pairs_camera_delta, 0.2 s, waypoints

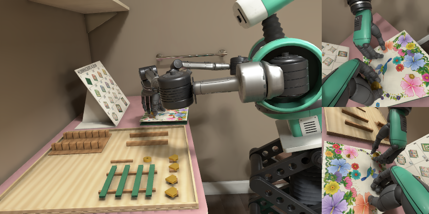R 23 4 1331, 7 96 26, -74 22 -64, 15, tips 15 31 125, 21 63 126, 4 60 125, -13 60 122, -28 62 109. L -27 22 1226, 7 96 26, 4 26 -97, 15, tips 15 -31 124, 22 -58 126, 4 -63 125, -12 -55 122, -27 -57 109. Base. Camera 385, -7 -96 -26

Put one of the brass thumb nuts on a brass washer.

R: position x=+4 y=+19 z=+8 rotation rx=+0.1 ry=+0.0 rz=-0.8 grip=+1 thumb thumb_x=-2 thumb_y=-2 thumb_z=+0 index index_x=+0 index_y=-2 index_z=+0 middle middle_x=+0 middle_y=+0 middle_z=+0 ring ring_x=+0 ring_y=+0 ring_z=+0 little little_x=+0 little_y=+0 little_z=+0 | L: position x=-2 y=+3 z=+3 rotation rx=-2.2 ry=+0.9 rz=-2.9 grip=-15 thumb thumb_x=+1 thumb_y=-20 thumb_z=-7 index index_x=-1 index_y=+10 index_z=-4 middle middle_x=+1 middle_y=+8 middle_z=-2 ring ring_x=+0 ring_y=-1 ring_z=+0 little little_x=+0 little_y=+0 little_z=+0 | base forward=+0 left=+0 turn_left=+0.0
